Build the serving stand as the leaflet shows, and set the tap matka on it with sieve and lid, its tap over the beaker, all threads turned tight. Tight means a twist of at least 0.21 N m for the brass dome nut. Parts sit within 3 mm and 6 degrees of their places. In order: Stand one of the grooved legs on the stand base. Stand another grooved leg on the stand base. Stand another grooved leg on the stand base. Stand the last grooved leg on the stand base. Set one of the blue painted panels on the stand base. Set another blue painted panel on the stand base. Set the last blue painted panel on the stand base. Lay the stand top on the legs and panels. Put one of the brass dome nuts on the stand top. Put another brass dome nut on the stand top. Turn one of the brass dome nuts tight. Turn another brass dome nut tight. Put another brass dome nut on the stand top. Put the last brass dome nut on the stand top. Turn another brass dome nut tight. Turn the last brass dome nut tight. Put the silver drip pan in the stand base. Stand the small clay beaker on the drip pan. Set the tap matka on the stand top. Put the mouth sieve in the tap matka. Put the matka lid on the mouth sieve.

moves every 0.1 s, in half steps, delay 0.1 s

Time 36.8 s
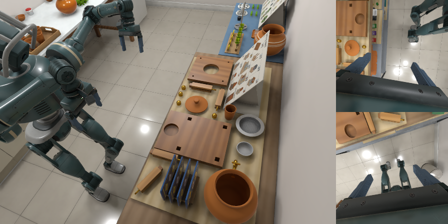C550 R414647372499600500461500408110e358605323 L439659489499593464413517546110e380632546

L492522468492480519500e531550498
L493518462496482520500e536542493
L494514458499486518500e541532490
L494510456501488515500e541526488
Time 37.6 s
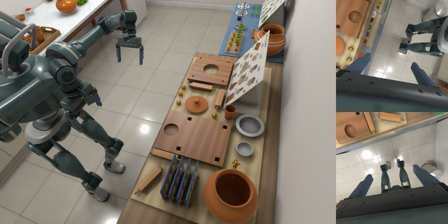C550 R414647372499600500461499408110e359605323 L436664472486591462403495524110e395648542

L492492460513490507500e538488473
L493490464516488503500e538486473
L493490472516488501500e532480474
L492490476516488499500e527476477
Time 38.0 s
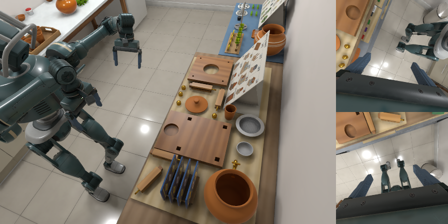C550 R414647372499600500460500408110e358604323 L434663464485595471402489514110e404646536

L494488478516488499500e522472480
L495488483517488497500e520470480
L496488487517488495500e516468481
L496488489515488495500e514472482
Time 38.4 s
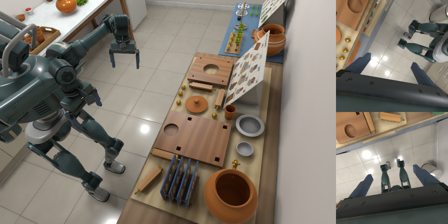C550 R414647372499600500461500408110e358605323 L433660460489598482401490504110e409640532

L496488491513488494500e509472485
L497490493513488494500e507472487
L496490497513490494500e504474489
L498490498511490494500e502474490
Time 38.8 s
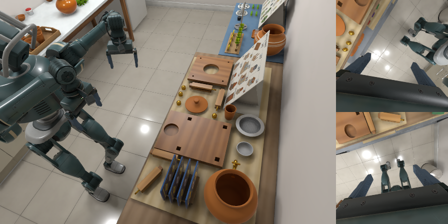C550 R414647372499600500460500408110e358605323 L432658458494600492400494494110e411633528

L498492500509490494500
L498494500507492495500
L500494500505494497500
L502496500505496497500e499486496
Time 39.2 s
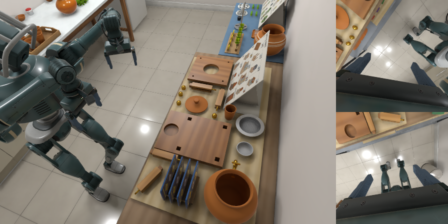C550 R414647372499600500461500408110e358605323 L432656458499600498401498487110e412629526

L500498500
hold
hold
hold
B501501498
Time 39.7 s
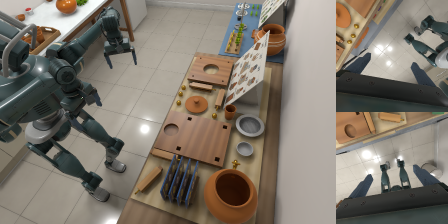C550 R414647372499600500460500408110e358605323 L432656458500600500401500485110e412627526

B504505493
B509511486
B514516479
B518520473
